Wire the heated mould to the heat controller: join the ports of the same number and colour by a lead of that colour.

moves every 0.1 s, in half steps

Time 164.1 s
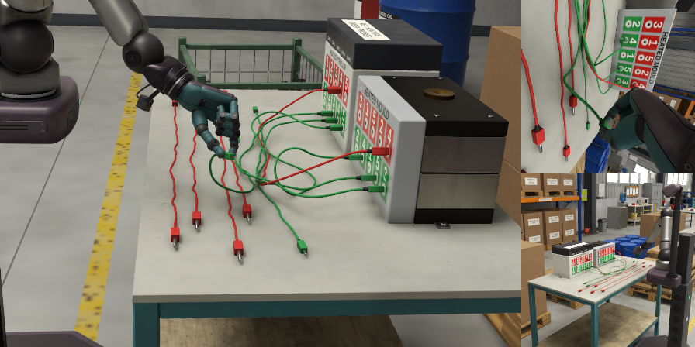C521 R486616581534561428584514552000t515536623i516558624m507545562r490543556l478542551e398506615

R480464639476464504500
R481466638476464504500
R484466638478464505500t502511497i502490497
R489466637481462505500t502506498i501495498
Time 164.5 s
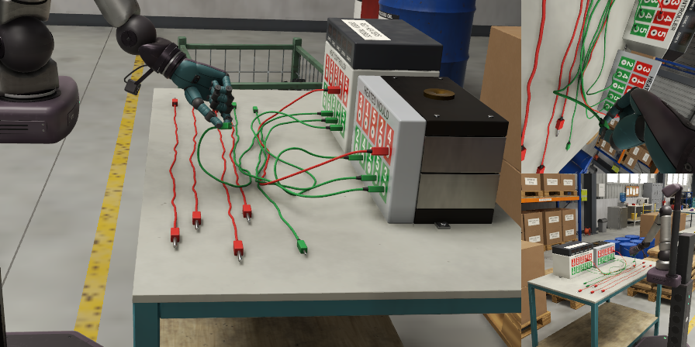C521 R484610604548552429572524566000t515536624i516558624m507545562r490543556l478542551e392501630

R506470636483460504500t501506498
R526474631485458506500
R554480619488458508500t501506498
R582486605491458511500t501507498i501493498e541508477
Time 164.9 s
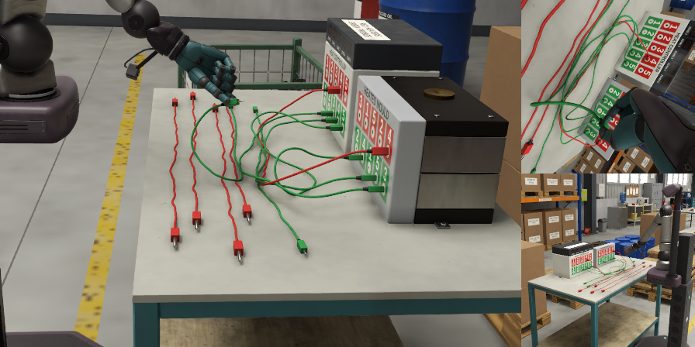C521 R487605627562547437554533578001t515536624i516559624m507545562r490543556l478542551e388499637

R604492585494458513500t501509497i501491497
R620498569496460515500t501511497i501489497
R628502555499462517500t502513496i502487496
R632504551501464517500t502515495i502485495
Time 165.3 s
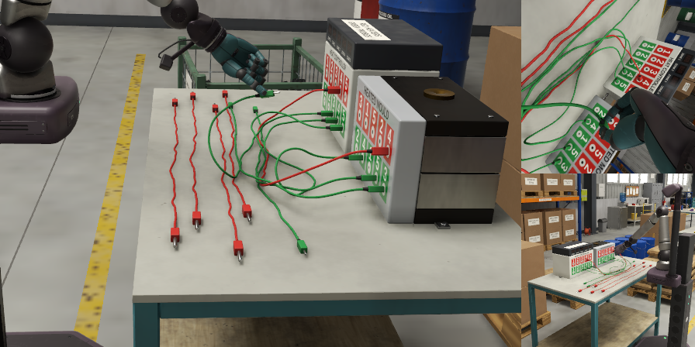C521 R506604640571551451532539586000t515537624i516559625m507545562r490543556l478542551e401503630

R632506545503464518500t502516494i503483494
R627508539506466518500i503484493
R613522527506468518500t502518493i503483493e608582424
R598538514507472516500e602588431
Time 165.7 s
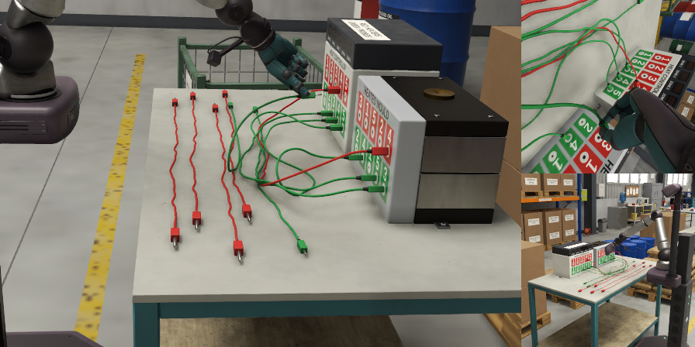C521 R528607648573559466510540591000t515537624i516558624m507545562r490543556l478542551e420514617

R572554501508478515500
R552562488509484511500
R535566480508488509500
R526566475508492506500t502512496i502489496
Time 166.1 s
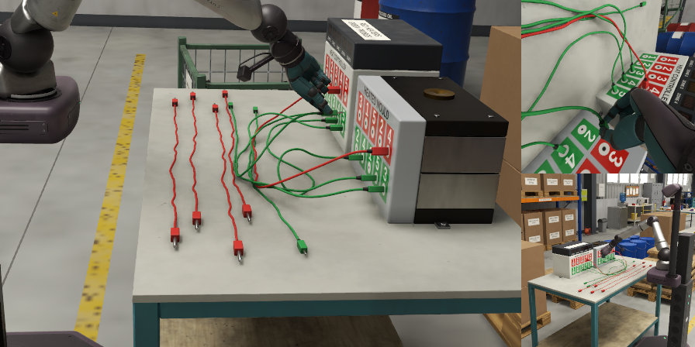C521 R538615648571566476498536593000t515537624i516558624m507545562r490543556l478542551e433527607

R523568475505492504500t502507498i501493498
R521568475502494501500
R516564477499494502500
R515556482499494502500t501507498
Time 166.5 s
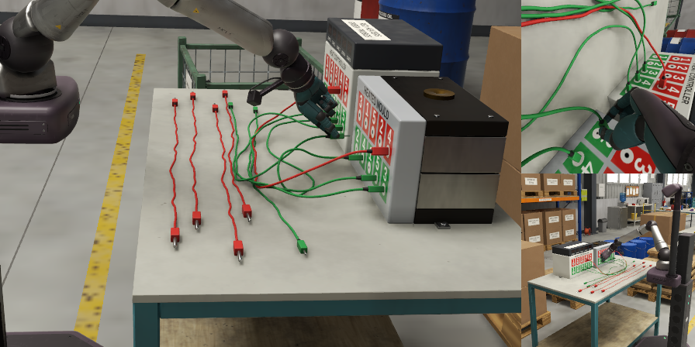C521 R542628644570568481492534594001t515536624i516559625m507545562r490543556l478542551e439538602

R509538486
hold
hold
hold
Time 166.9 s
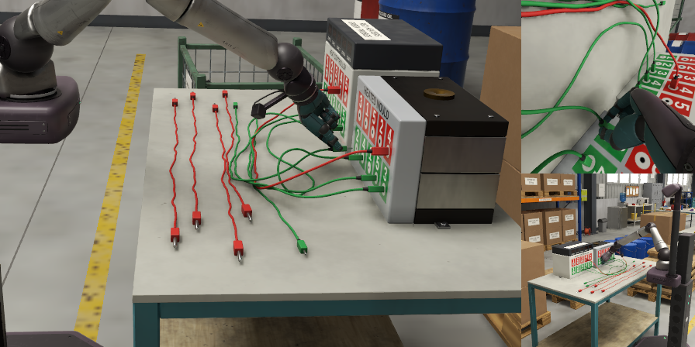C521 R544633642570569482490534593001t515536624i516558625m507545562r490543556l478542551e441542600

R503498500499504507500
R507496501498506514500
R512496502498506514500
R512496502
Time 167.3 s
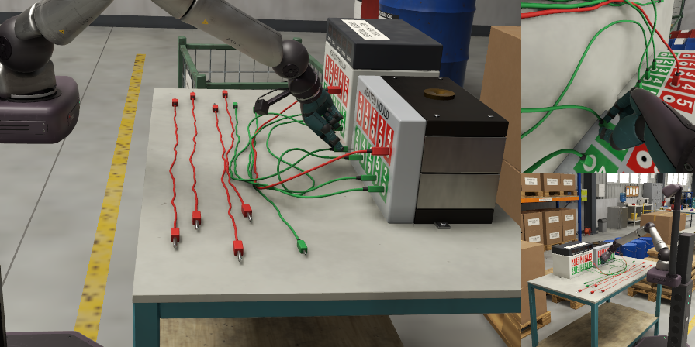C521 R545633642566572480490534593001t515536624i516558625m507545562r490543556l478542551e443542603

R510498501
R510498501
R513498500
R513496500500500500500t500508497i501492497
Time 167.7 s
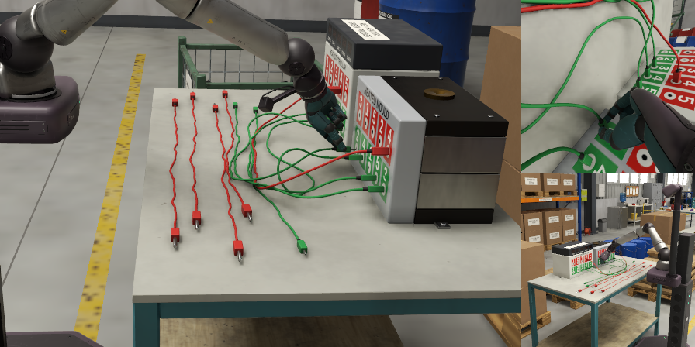C521 R546633642565574480490534593001t516536624i516558625m507545562r490543556l478542551e444542604

R513498500t500511497i502490497
Rt500512496i502488496
Rt500514495i503486495
Rt499516494i502484493
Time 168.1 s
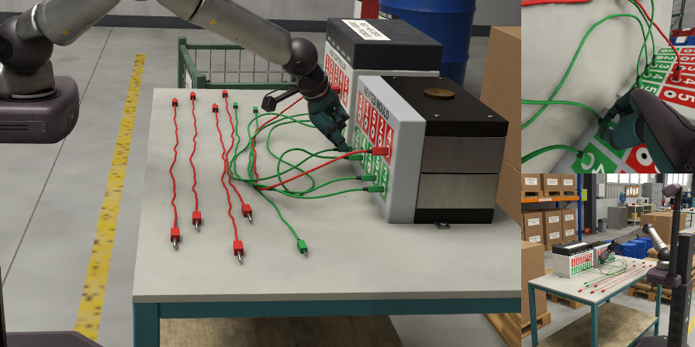C521 R547633643564574480490534593000t517536624i516558625m507545562r490543556l478542551e445543605

Rt500518494i503482493
hold
R507496498t501526488i505474487m500500501r500500501
R515494497t502532484i505469483
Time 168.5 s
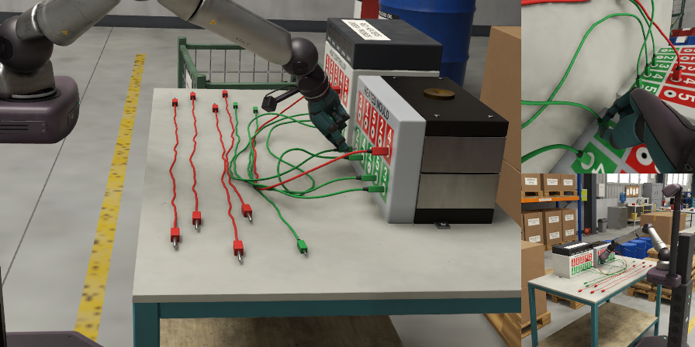C521 R548633642564574480490534593000t517537624i518558625m507545562r490543556l478542551e445543605

R524494496t502533483i505467482
R530494499
R528494498t502532484r500500499
R527496496
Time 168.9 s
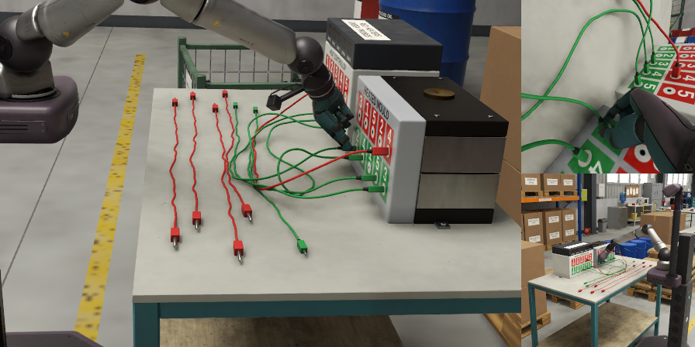C521 R550633643564574480489534593000t518538624i516558625m507545563r490543556l478542551e447545606

R513498497t502532483i506468482
R501500498
R496500499
hold
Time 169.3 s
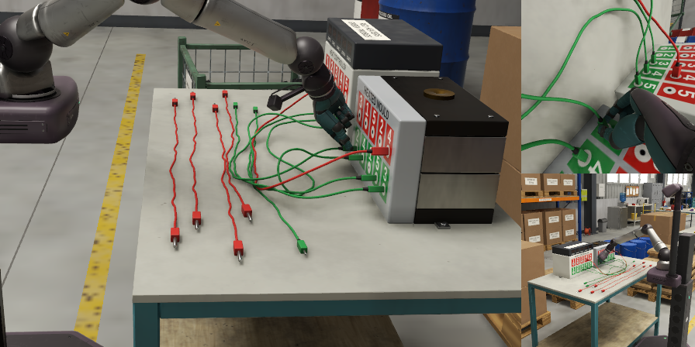C521 R550633643564574480490534593000t518538624i517558625m507545563r490543556l478542551e446545606

hold
R498500499
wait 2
Rt502525488i504475488
Rt501509497i501491497
Rt500499500i500501500
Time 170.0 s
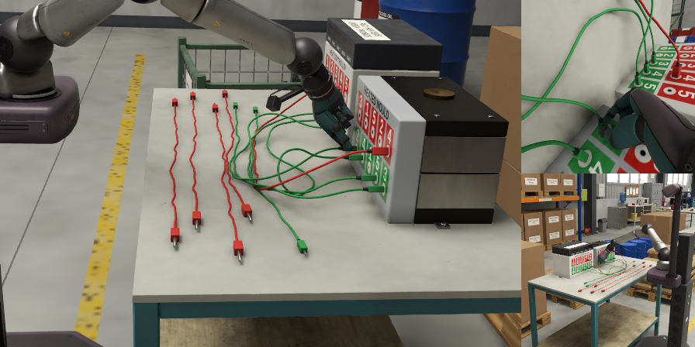C521 R550633643564574480490534593000t517537624i516558625m507545563r490543556l478542551e446544606

Rt500497500i499503500
Rt500495500i500505500
Rt499491500i499507500m500498503r500498504l500498504
Rt499493500i499507500m500498505r500499504l500499503
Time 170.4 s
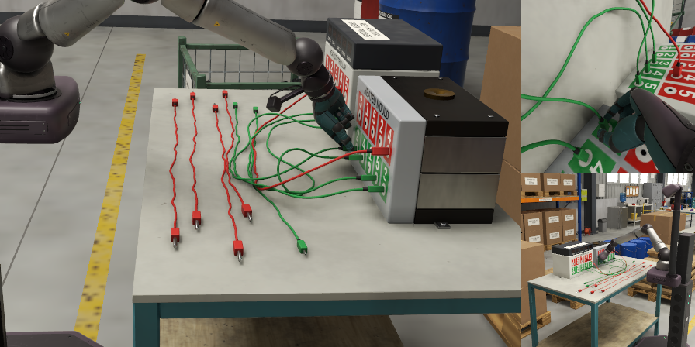C521 R550633643565574480490534593009t516530624i516565625m507544565r490542558l478541553e446544606

Ri499502500m499499509r500498507l501498506
Rt499499500m499500506
Rm500500502r500500504l500500503
R494496500m500500502r500500502l500500502
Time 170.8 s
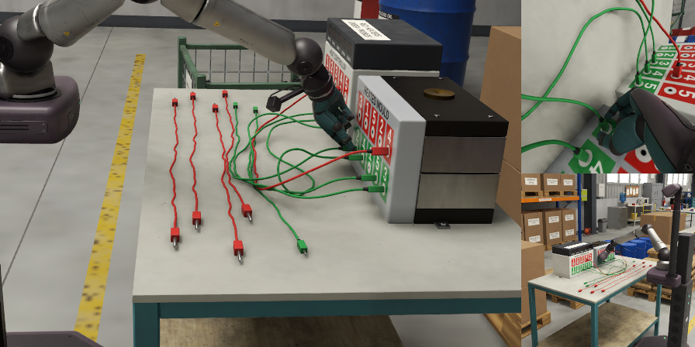C521 R550633643565574480490534593012t515528624i515566625m506543571r490541564l478540557e446544606

R478482505m500500502r500500502l500500502
R458466509502502501500
R437442513505506504500m500501502
R423426511508512506500r500499501
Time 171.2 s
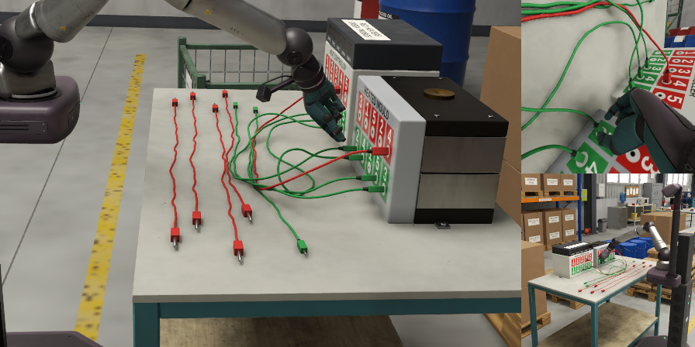C521 R543627644563574479492533594012t515528624i515566625m506543573r490541565l478539559e442539605

R416412513514520512500
R412410520517526517500
R420422540519532521500
R430442559516536524500
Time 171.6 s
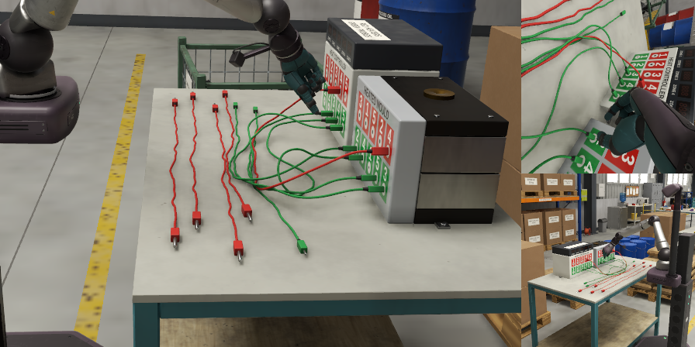C521 R529613648553582478504524597012t515528624i515566625m506543574r490540566l478539559e430525607

R443466577515540526500
R450482591512540526500
R456494599511542525500
R459500604509542523500
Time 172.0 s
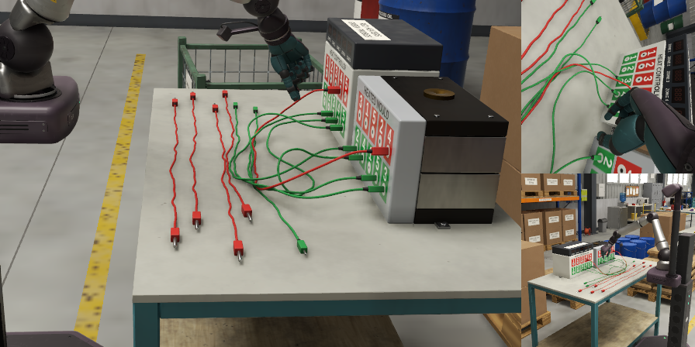C521 R520611663535590474523519595012t515528624i515566625m506543574r490540566l478539559e427516620

R461504608510544522500
R462504611510544519500
R462504611513546516500
R460504610514546514500
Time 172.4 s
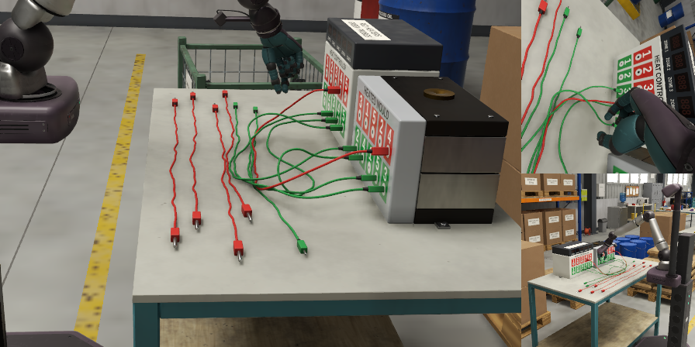C521 R513612681517595473544517588012t515528624i515566625m506543574r490540566l478539559e426513636

R458506606518544510500
R461506603522544508500
R460506597526542506500
R463506594529540506500
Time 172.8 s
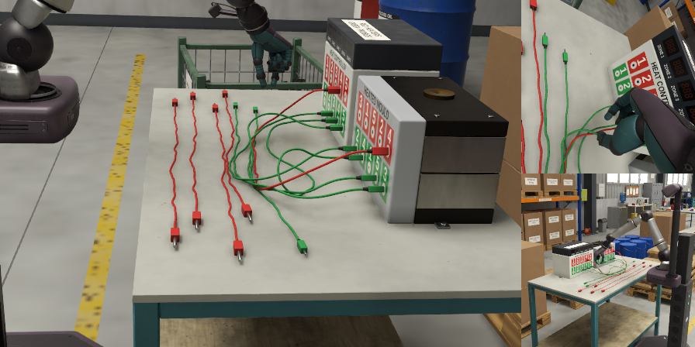C521 R506614699506598482564510576012t515528624i515566625m506544574r490540566l478539559e424511648

R462506588531538503500
R465504585533536504500
R466504581534536503500
R466506578535534505500
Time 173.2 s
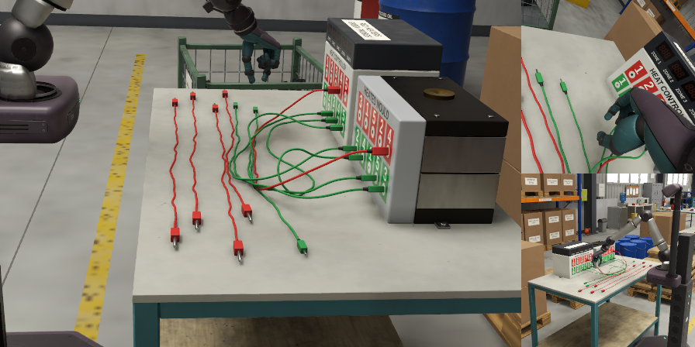C521 R500615714502600499579499561012t515528624i515566625m506544574r490540566l478539559e421510655

R467506577536534507500
R467506574538532508500
R467506574538532508500
R467508574536530510500
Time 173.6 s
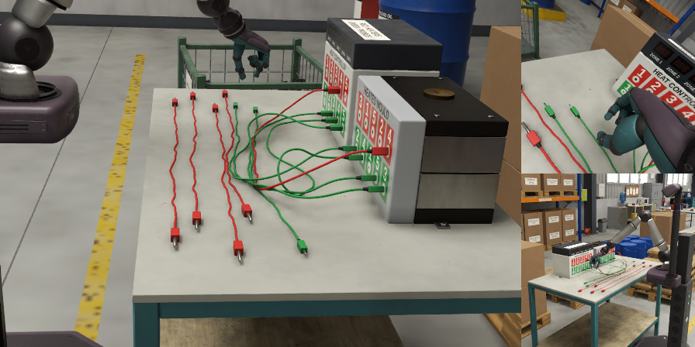C521 R495616727499598520589492545012t515528624i515566625m506544574r490540566l478539559e419510660

R468510572538530511500
R468514572537532512500
R469522568535532514500
R473534563534532515500
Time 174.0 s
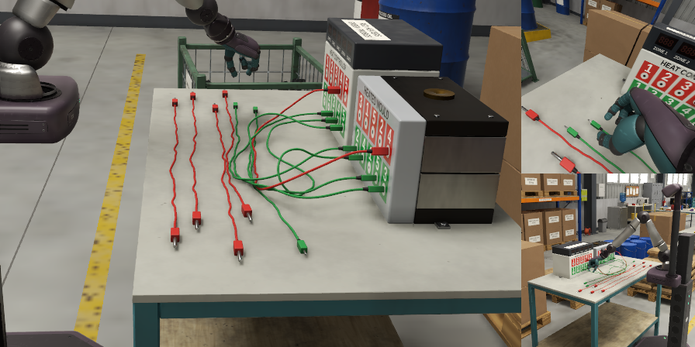C521 R490619740497591540596492526012t515528624i515566625m506544574r490540566l478539559e420512666

R477556549531532516500
R483576533528532516500
R489582517522528514500
R493574505517522511500
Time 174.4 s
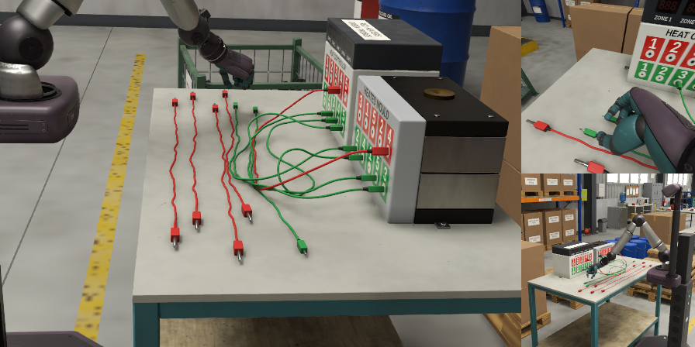C521 R487629747497585553599497510012t515528624i515566625m506544574r490540566l478539559e427518671

R497548497
R497524497505506504500
hold
hold
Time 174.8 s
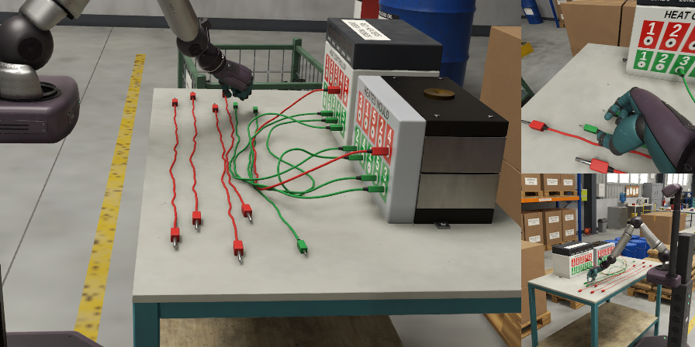C521 R487635747498582557600500504012t515528624i515566625m506544574r490540566l478539559e432522672

hold
hold
hold
R500498497
R500498494
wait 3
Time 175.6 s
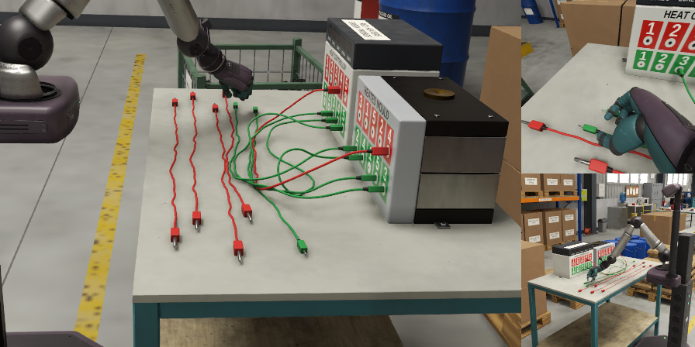C521 R487635746498582557600500504012t515528624i515566625m506544574r490540566l478539559e432522672

hold
R501510514
R501522530501498498500
R502532538
R500536537
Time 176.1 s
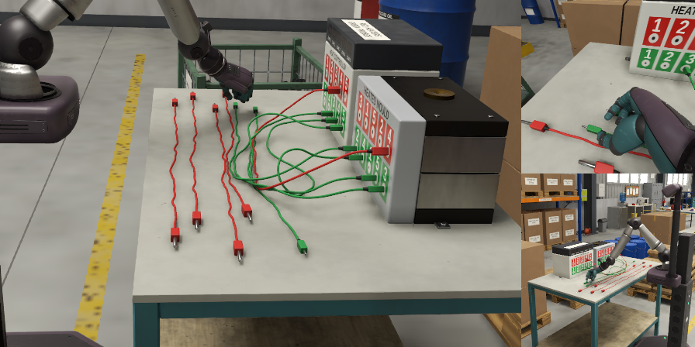C521 R488638750497582557600500505012t515528624i515566625m506544574r490540566l478539559e434525675

R499534526
R500532516
R498522506
hold
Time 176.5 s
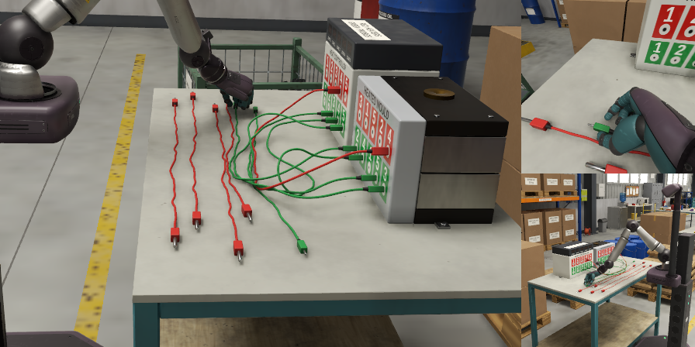C521 R488644754498582557600500505012t516528624i515566625m506544574r490540566l478539559e436530679

hold
Rt500503499i501496499
Rt500510498i501490498m500500497r500500498l501500498
Rt500516495i502484495r500500497
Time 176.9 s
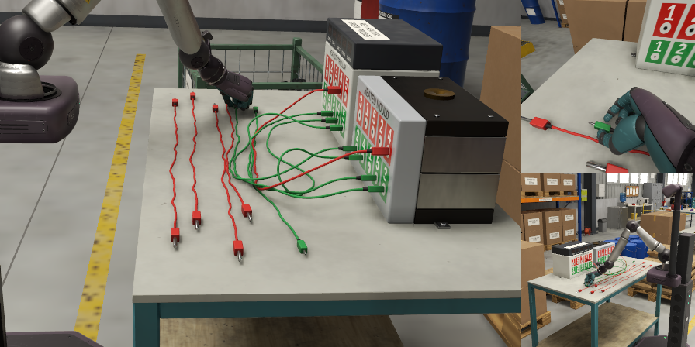C521 R488644754497582557600500505004t517533623i516560624m507544572r490540565l479539558e436530679

R498500499t500516495i502485495m500500497l501500497
Rt500511497i502490497m500500497r500500497
Rt500503500i501496499m500500497r500500497l500500498
Rt499501500i500498500m500500497r500500497l500500498
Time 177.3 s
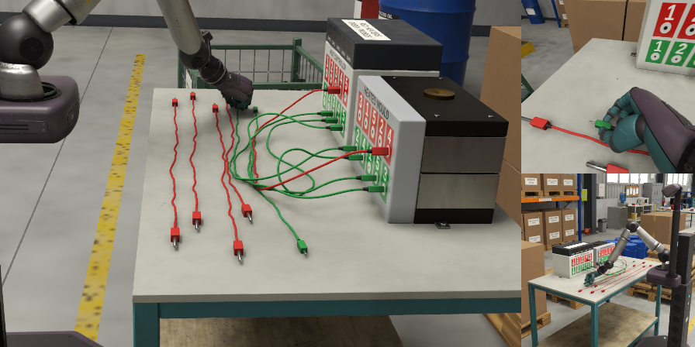C521 R488644754498582557600500505001t517535623i517558624m507544569r490540561l479540556e436530679

Rm500500497r500500497l500500498
Rt499503499i500496499m500500497r500500497l500501498
Rt500505499i501494498m500500497l500501498
Rt500507498i501492497m500500497r500501498l500501498
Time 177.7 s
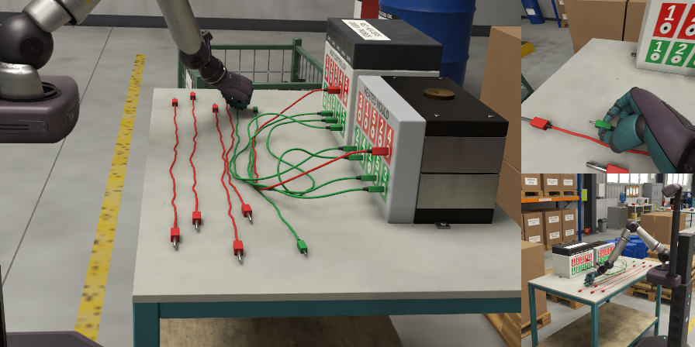C521 R488644754498582557600500505001t516535623i516558624m507544565r491540558l479540553e436530679

R500496497t501510497i502490496l500501498
R501472496502504501500t500512496i502488495m500501498
R506446490502510501500t500510497i501491497r499501499l500501499
R514424478503522503500t500504499i500497499
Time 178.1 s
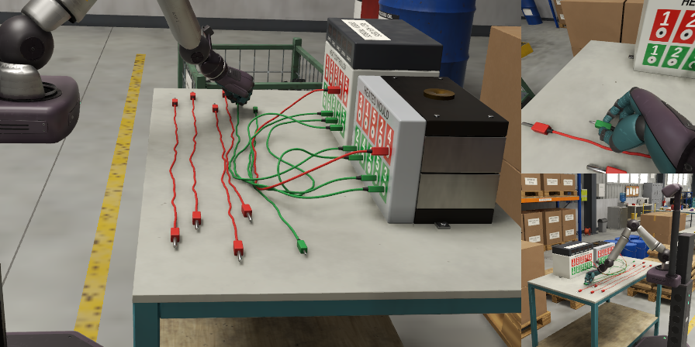C521 R489639753499582558600500502001t516535623i516558624m507545563r490541557l478542551e434528679

R521420465502534504500t500502500i500499500r499501499
R522430464501538508500r500502499
R520442467501536511500t501506499i501494499e405468551
R519452471500532513500t501509497i502491497
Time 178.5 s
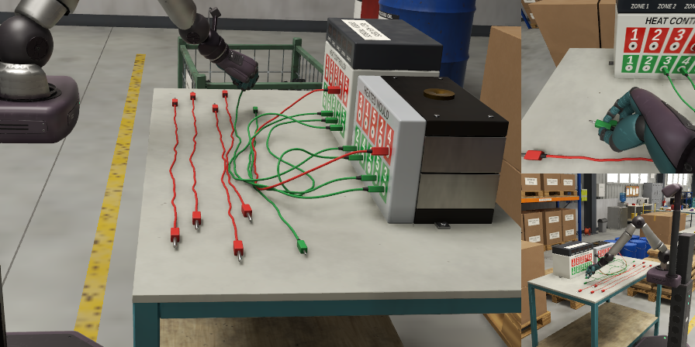C521 R493629748506582557598505481001t516535623i516559624m507545563r490543556l478542551e419520684

R515466473501526511500
R511466483502520510500t500505498i500494498
R510464488503514505500t500504499i500495499
R511462491503514505500i500496499
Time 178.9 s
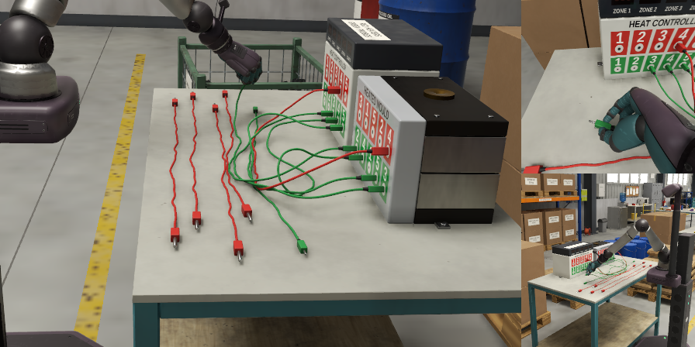C521 R495624746508582557595511471002t516535623i516558624m507545563r490543556l478542551e401522700

R512466486500514506500t501505499i501494498
R510474485499514507500t501506499
R514468480499520510500
R519456471503528515500
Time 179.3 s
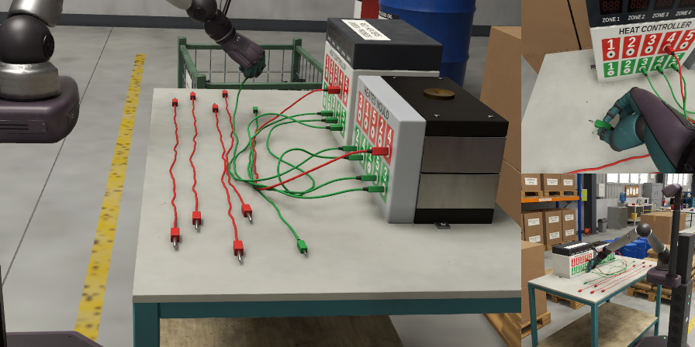C521 R497619743509582557591516462001t516535624i516558624m507545563r490543556l478542551e391528708

R528448461504538517500
R532444456507544516500
R537446453511546512500e491538529
R538452451513548506500e498534524
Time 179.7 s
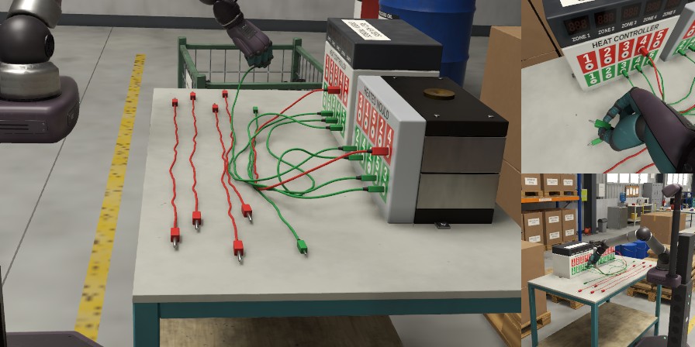C521 R503610736516580557578526442001t516535624i516558624m507545563r490543556l478542551e387534714

R541460451516546500500e502532523
R544468451516546493500e505534522
R547476450516546490500e508540525
R551486449514546486500e512550529
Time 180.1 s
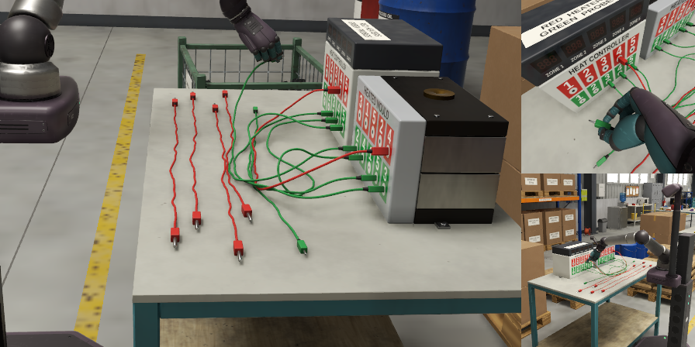C521 R511605729534574558561530426001t516535624i516558624m507545563r490543556l478542551e388540717

R556494448510546485500e521564534
R562502445506548487500e533578535
R565514450499548492500e546596536
R565530460494546498500e558606530
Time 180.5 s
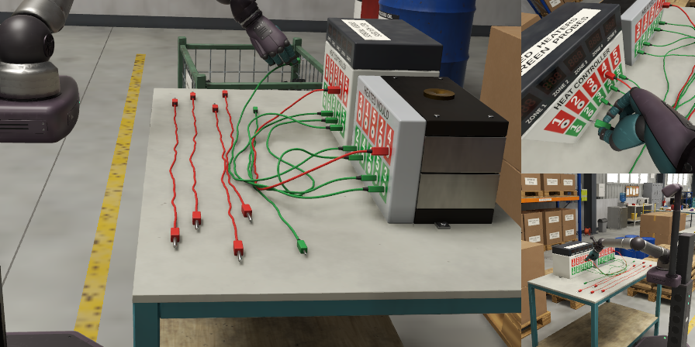C521 R523605720553570548541529413001t516535624i516558624m507545563r490543556l478542551e393551723

R557548472489542504500
R544562488486534507500
R531568500482526509500
R524570509483518511500
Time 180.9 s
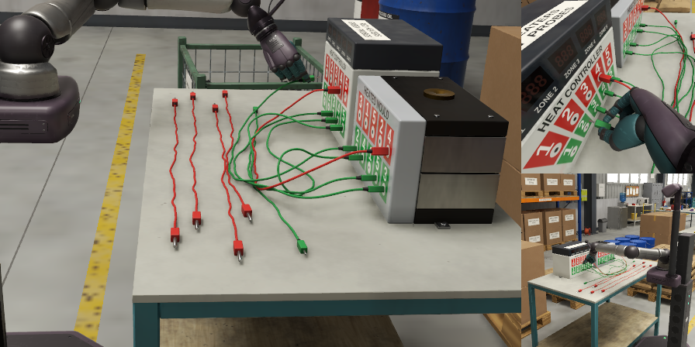C521 R530614718558575533524523406001t516535624i516558624m507545563r490543556l478542551e403568726

R520570514485514511500
R520570514489514509500
R515568513495512506500
R514564512497512503500
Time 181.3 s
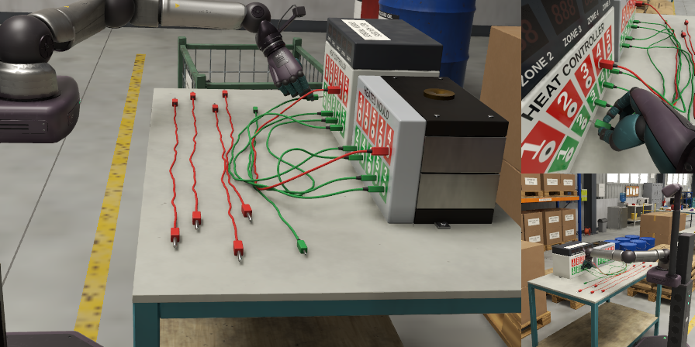C521 R534628720556580522514517402001t516535624i516558624m507545563r490543556l478542551e410578725

R511550509500510503500e529544490
R506530505e516530493
hold
hold
